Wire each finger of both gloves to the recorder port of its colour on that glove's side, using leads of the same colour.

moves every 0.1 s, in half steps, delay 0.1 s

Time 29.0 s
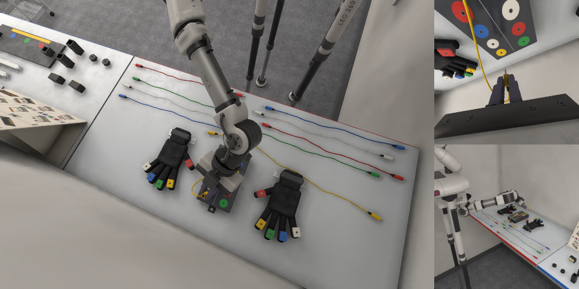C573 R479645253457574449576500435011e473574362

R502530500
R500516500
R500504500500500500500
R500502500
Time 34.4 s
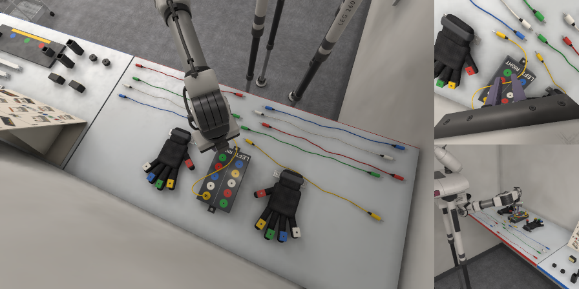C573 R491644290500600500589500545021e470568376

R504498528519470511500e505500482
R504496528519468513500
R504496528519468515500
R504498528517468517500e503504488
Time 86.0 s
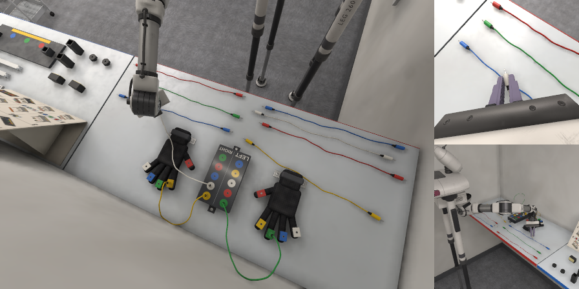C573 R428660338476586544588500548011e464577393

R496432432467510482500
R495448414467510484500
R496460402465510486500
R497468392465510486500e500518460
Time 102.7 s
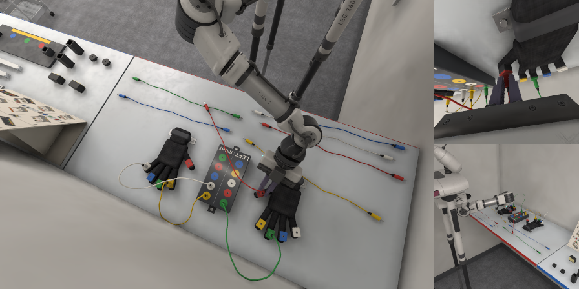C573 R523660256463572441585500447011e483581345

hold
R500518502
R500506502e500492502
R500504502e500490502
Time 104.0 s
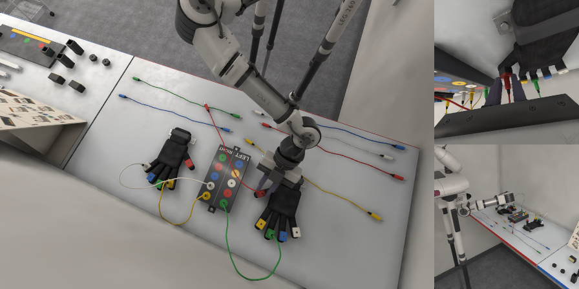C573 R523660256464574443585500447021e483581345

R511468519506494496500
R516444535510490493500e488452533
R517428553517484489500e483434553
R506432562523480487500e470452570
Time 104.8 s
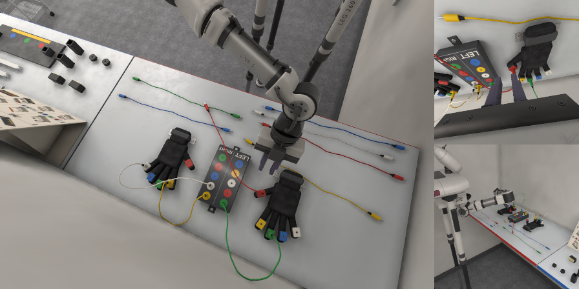C573 R523644273482588455593500464021e474571363

R454500561535476490500
R452500563535476492500
R454502563535476492500e487500541
R454500561532476494500
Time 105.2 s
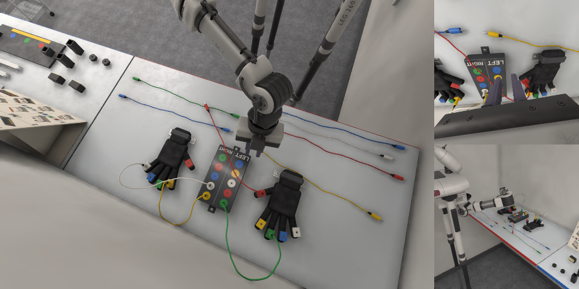C573 R514644285495597474598500481021e469572375

R454500561534476496500
R454500561534476498500
R454500561534476500500
R452498561534476502500e502488508
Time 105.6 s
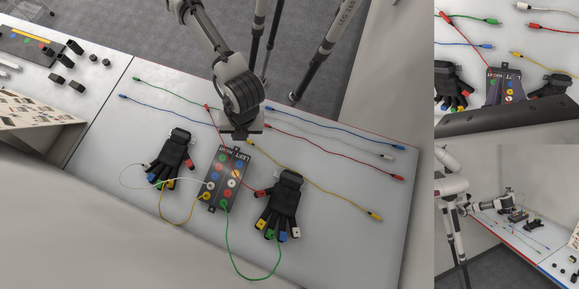C573 R505644298501600497600499498021e467572380

R452498561534476502500e504484504
R452498559534476504500
R454498559534476506500
R454498557534476508500
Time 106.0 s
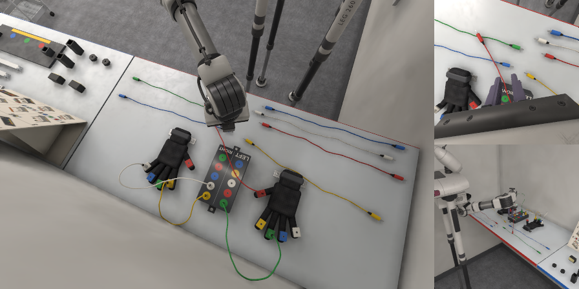C573 R495644310498598520599499515021e468570382

R456502557534476508500e506486492
R461510552532476508500
R465518544529478510500
R474534532527478512500e508500466
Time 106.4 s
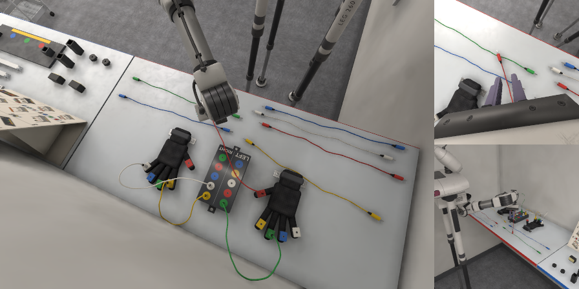C573 R486644321487591540595499531021e469568381

R483552519527480512500e511506449
R492558507523482511500e512520441
R496554502517486509500e507528452
R500538500510490507500
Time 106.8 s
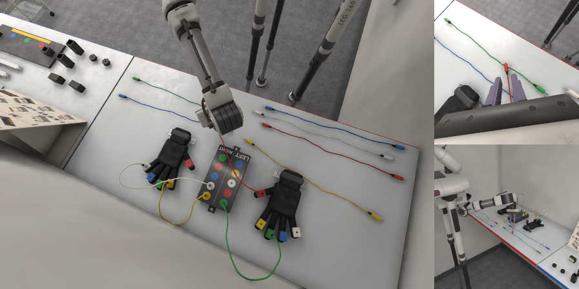C573 R482654326474580554590499544021e470570372

R500520500506496502500
R500508500502498502500
hold
R500502500
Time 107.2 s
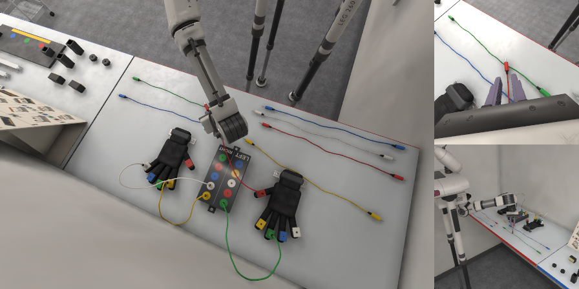C573 R482659326469577556588500548021e471573368

hold
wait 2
R493504514506504502500
R486510525512508505500
R480518535516510507500
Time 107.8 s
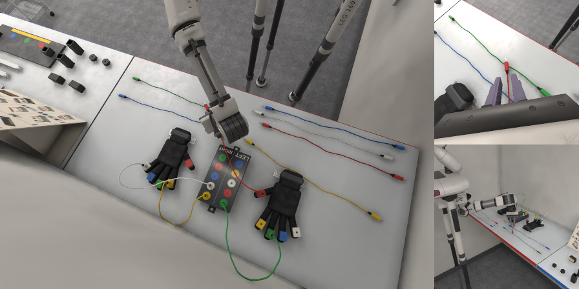C573 R482659327469576557588500548021e471574368

R478522537516510507500
R482526533512508507500
R486528525508506504500
R493528516e498514496
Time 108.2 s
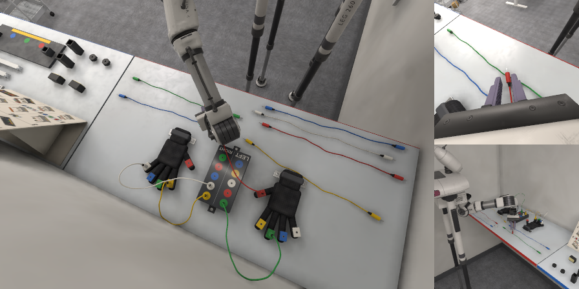C573 R478664334470568567591499542021e470577368

R495526510
R498516504
hold
hold
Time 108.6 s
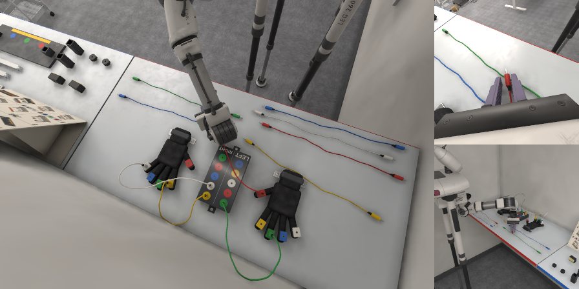C573 R477669336470567568591500540021e470580367

R500500500500500500479
hold
hold
hold
hold
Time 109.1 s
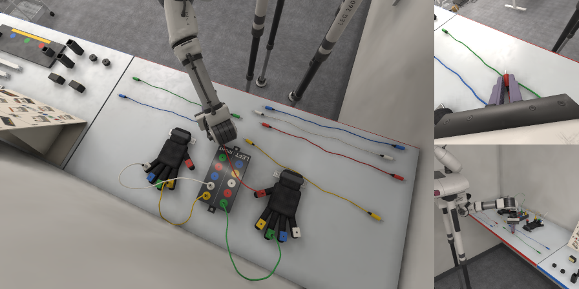C573 R476669336470567568592500540011e470580367

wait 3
R500476500494502498500
R502448498484506493500
R505420484475510490500e497440556
R512412465471510488500e503440548
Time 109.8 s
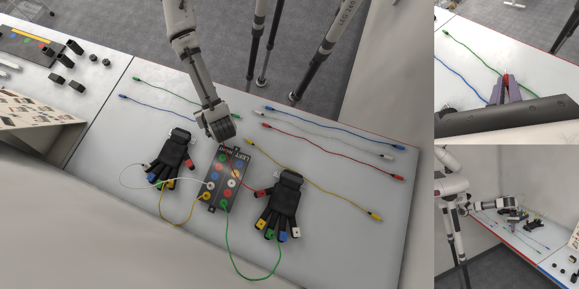C573 R477664336473571565592500539010e469576371

R522422435471512488500e509454521
R529440412473512490500
R535462394474512492500
R537476388478510493500
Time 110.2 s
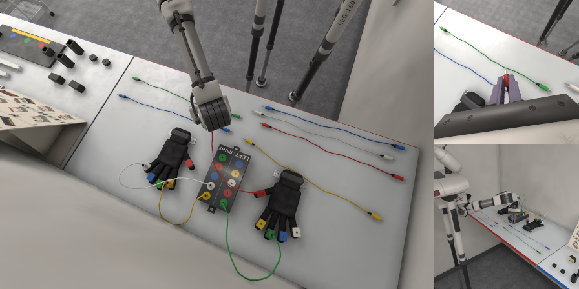C573 R481648324483584551595500532010e470567376

R537482386480508495500e518514439
R537484386480508495500e524508435
R537484386478510497500e526510435
R539484386478510497500e528514436
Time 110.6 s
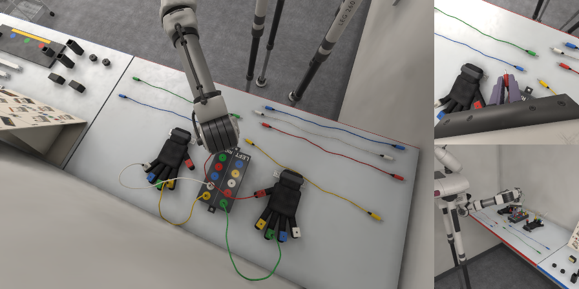C573 R488644302490591540597500525010e474570364

R537484386478510497500e532514436
R537484386478508497500e536512438
R537484386478508497500e542510432
R539482384478510497500e546512435
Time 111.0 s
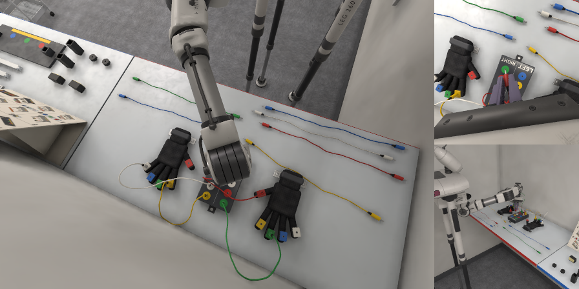C573 R496640279495596526598500518010e481572350

R537482384478510497500e550514435
R537484386476510499500e552514439
R531486392472510498500e545508453
R524490401466510498500
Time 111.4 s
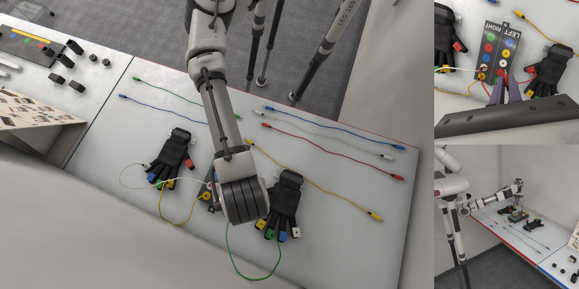C573 R504636255500599512599499511010e491575337

R508496430460508498500
R492502463458508499500
R476506497458506499500
R469510520458504499500
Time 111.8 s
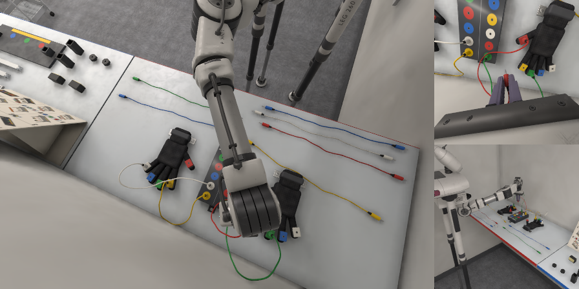C573 R507635240501599487600500505010e491576337

R464514536460504498500e423496606
R463518544460504498500
R463520548460504500500
R469526548460504500500
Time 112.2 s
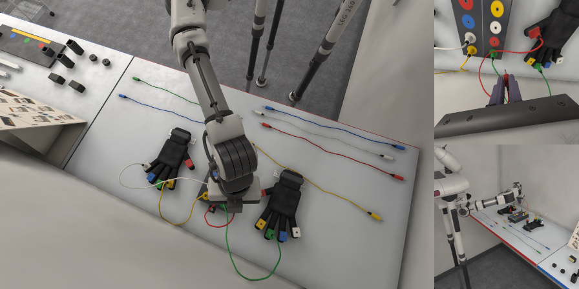C573 R500637246500591460600500501010e476575356

R481540543462504500500
R496554538464506500500
R505556524476504501500e479540545
R505548512488502499500e491532515
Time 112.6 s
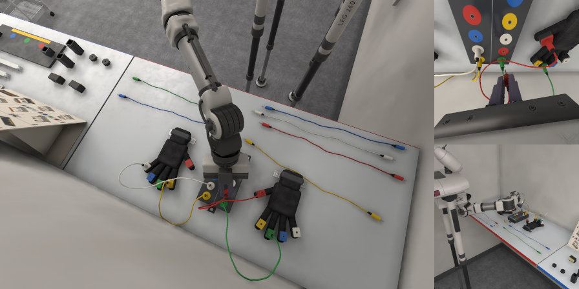C573 R495645255498577436600500497010e467581375

R502530502e498520498
R500518500
R498504500
hold
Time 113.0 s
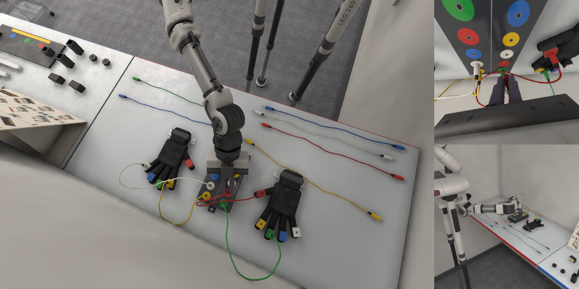C573 R496652256498574432600499496010e466586377

hold
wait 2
R500508500498500500500
R500516500
R500518500498500500500
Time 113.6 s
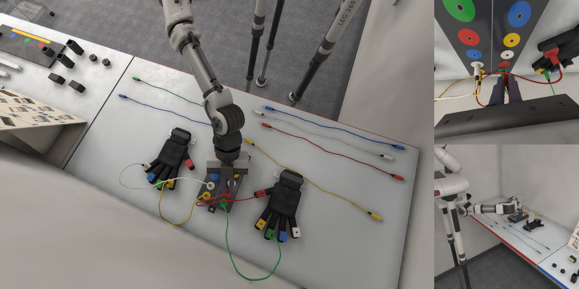C573 R496652256498574432600500496010e465587377

R500514500
R500514500
R500518500
R500524500
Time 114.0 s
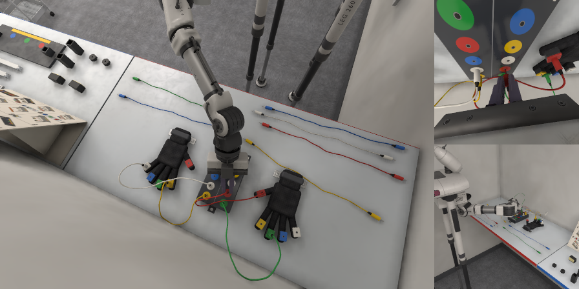C573 R496656256498573432600500496010e465590377

R500530500e500516496
R500536500e500516496
R500540502
R500538502
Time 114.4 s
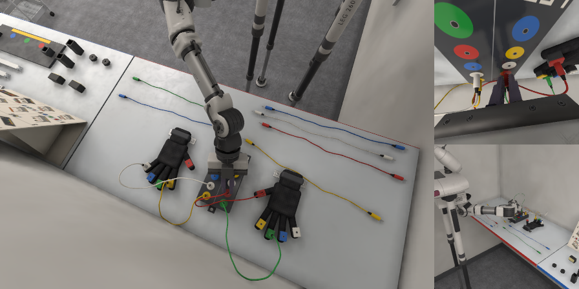C573 R496658256498571430600500496011e465593378

R500528502
R500512502
R500502502
R500500500
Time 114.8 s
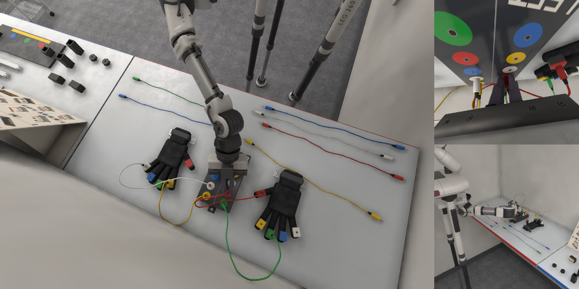C573 R496660256498571430600500496011e465594378

hold
hold
R500500500500500502510
hold
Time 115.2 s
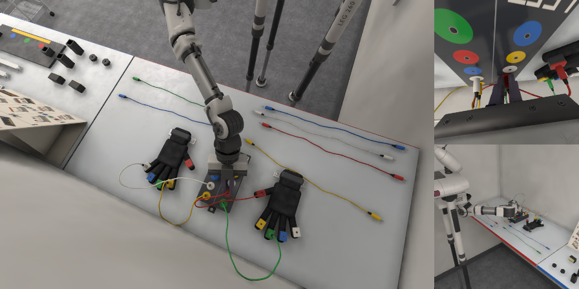C573 R496660256498573431600499496011e465593377

hold
hold
hold
hold
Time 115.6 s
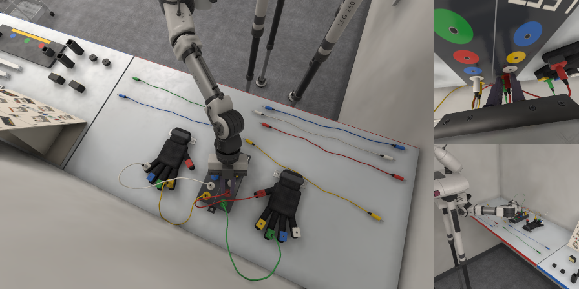C573 R496660256497573431600500496021e465593377

R502496504
R501480516504498498500
R500458530510492499500
R503438548518486501500e504408526
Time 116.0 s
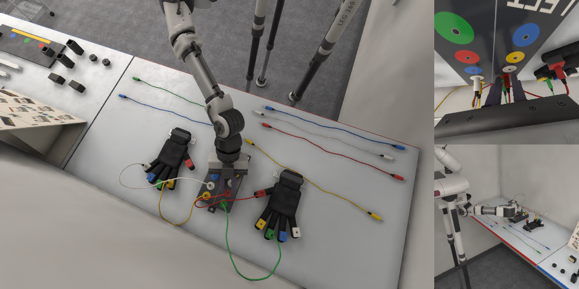C573 R496659258498573432600500497021e465592378

R510430561524482501500
R518444565528478502500
R526464564530476502500
R532484560532476502500
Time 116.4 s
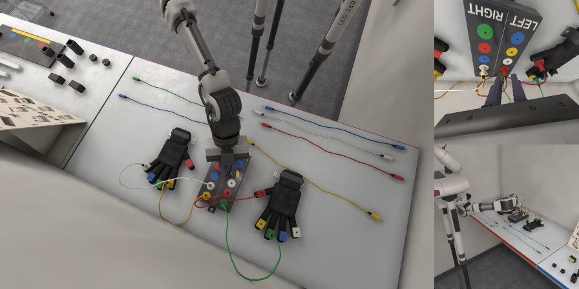C573 R498646269504582444600501509021e466574384

R537494556532476504500e511472491
R539500552532476506500
R539500552532476508500e505490484
R539500552529476510500e501506482
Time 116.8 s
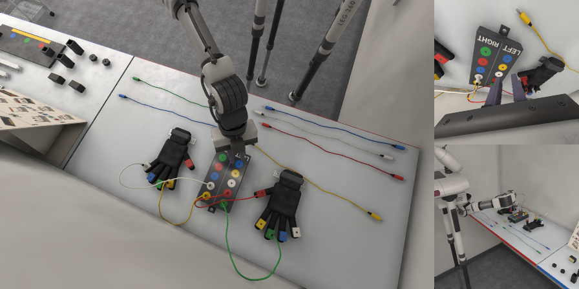C573 R505644280509593464597500525021e468568383

R537500552529474510500e506502474
R537500552529476512500e506502472
R537498552529476514500e506506468
R539500552527476514500e508504466
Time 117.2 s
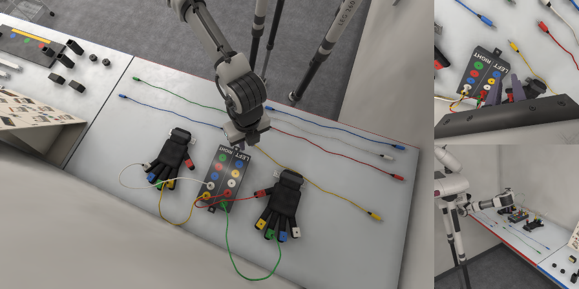C573 R512644291507599485591500542021e469569379

R539500552527476516500e510504463
R537498550527476516500e513506457
R537498550527476518500e517498453
R537498550525476520500e523482453
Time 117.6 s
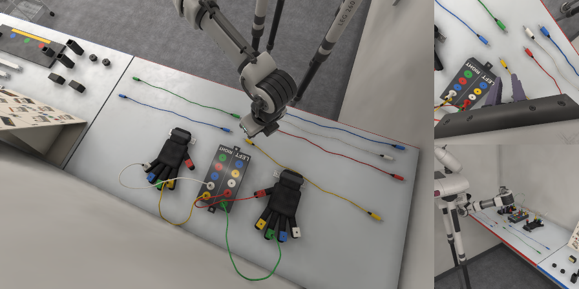C573 R520644302497600504582500557021e471570372

R537498552525476520500
R537498550523476519500e527492450
R537500550523476521500
R535504546521478523500
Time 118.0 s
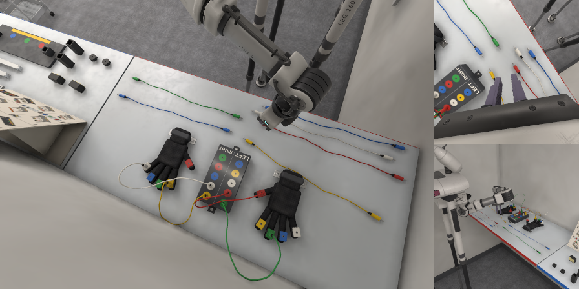C573 R528644312481596519571500570021e476567362

R533506544521478523500
R528516538519478521500
R522528529517478521500
R515546519515480521500
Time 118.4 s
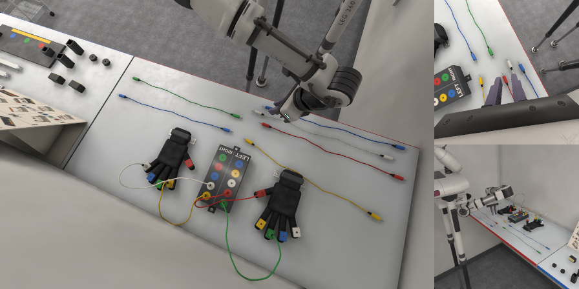C573 R534645321462589527559500581021e483566350

R507558508513480521500e548526433
R502556502511484519500
R500542500507488512500
R500526500504494506500
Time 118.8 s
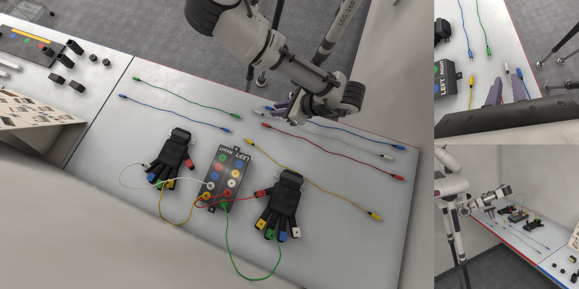C573 R536656324446579529548500588021e493570337

R500514500
R500504500500498502500
hold
R500500500500500500500
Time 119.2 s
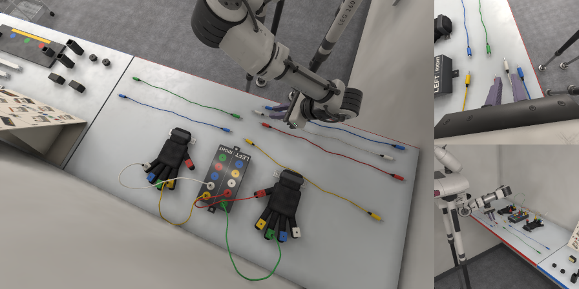C573 R536660324443577529545500589021e495573334

R500500500
hold
hold
R485506509504498506500
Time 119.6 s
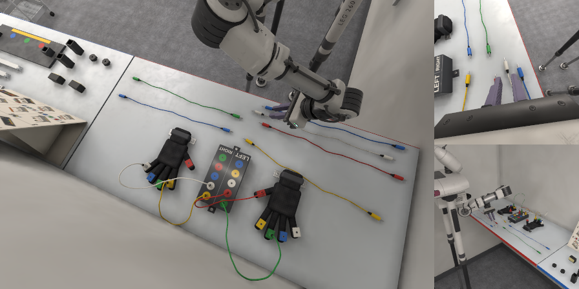C573 R536659324443577529545500589021e495573334

R469516516505496510500
R459524522507494514500
R459526522507494514500
R469528518505494510500e500510496
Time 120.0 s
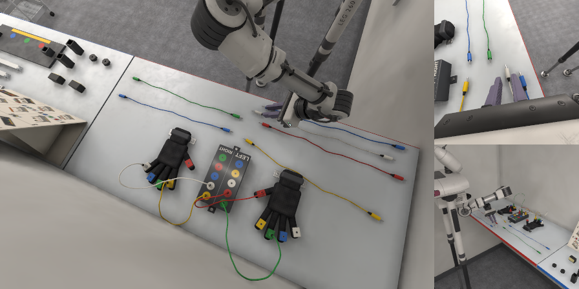C573 R530663327436571530542500591021e494575334

R477528513e500510498
R486526507500498502500
R492524505
R496516502
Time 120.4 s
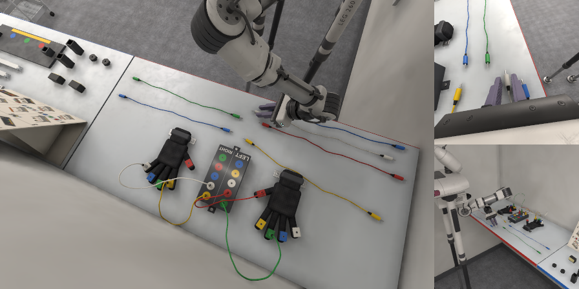C573 R526668330433568529540500592021e494577334

hold
hold
R500500500500500500479
hold
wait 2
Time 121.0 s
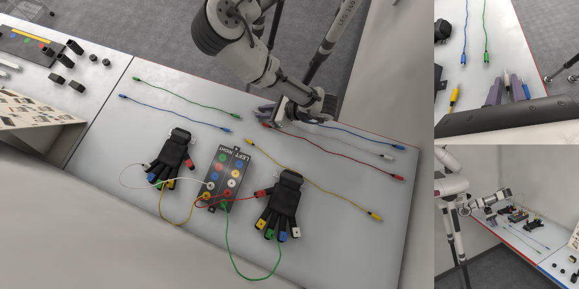C573 R525670330433568529540500592021e494579334

hold
hold
hold
hold
R500476500498506494500
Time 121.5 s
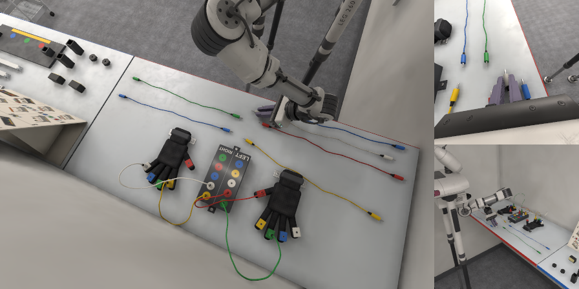C573 R525670330433568529540500592011e494579334

R500452500495512486500
R498432496489518479500
R495426490485520475500
R491432479484522473500e455446585
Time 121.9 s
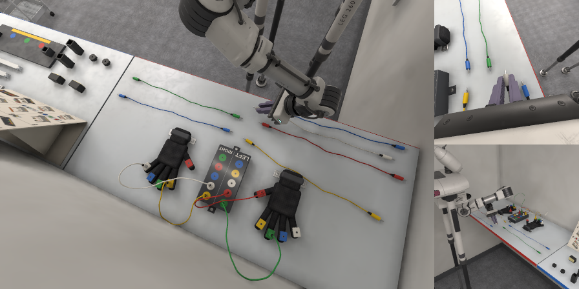C573 R525660329443576531548500588011e488572341

R486444471484524473500
R482462461482524473500
R479474453480524475500
R477484447480524475500
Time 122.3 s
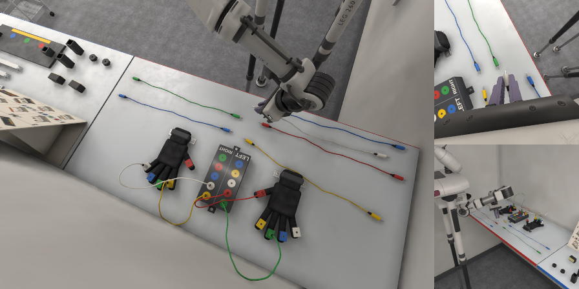C573 R522649323464589528562500579011e479564357

R475490442477524477500
R475492442477524477500e475516545
R475490442475522478500
R476490440475522480500
